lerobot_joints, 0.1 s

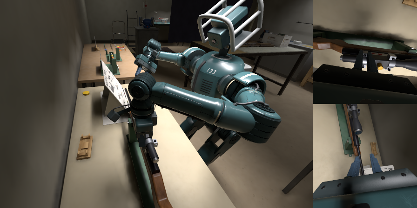R joints 86 46 -62 125 -103 73 -20, 448 -64 297, 51 51 -69, 81 -2 59, 30. L joints 107 45 -96 81 -79 98 30, 524 274 235, 0 0 -100, -11 -99 0, 12. Torso joints 333. Base. Camera 622 625 629, -31 -77 -55, -94 33 7
{"right_j1.pos": 86.5, "right_j2.pos": 46.3, "right_j3.pos": -62.1, "right_j4.pos": 125.1, "right_j5.pos": -103.2, "right_j6.pos": 73.2, "right_j7.pos": -19.8, "right_grip.pos": 27, "left_j1.pos": 107.4, "left_j2.pos": 45.1, "left_j3.pos": -95.8, "left_j4.pos": 81.3, "left_j5.pos": -78.9, "left_j6.pos": 98.2, "left_j7.pos": 30.0, "left_grip.pos": 11, "t1.pos": 332.7, "forward.pos": 0.0, "left.pos": 0.0, "turn_left.pos": 0.0}

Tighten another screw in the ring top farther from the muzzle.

{"right_j1.pos": 86.6, "right_j2.pos": 46.2, "right_j3.pos": -62.0, "right_j4.pos": 125.0, "right_j5.pos": -103.0, "right_j6.pos": 73.3, "right_j7.pos": -19.8, "right_grip.pos": 27, "left_j1.pos": 109.7, "left_j2.pos": 45.2, "left_j3.pos": -99.1, "left_j4.pos": 81.4, "left_j5.pos": -77.2, "left_j6.pos": 96.8, "left_j7.pos": 55.4, "left_grip.pos": 19, "t1.pos": 331.4, "forward.pos": 0.0, "left.pos": -0.2, "turn_left.pos": 0.0}
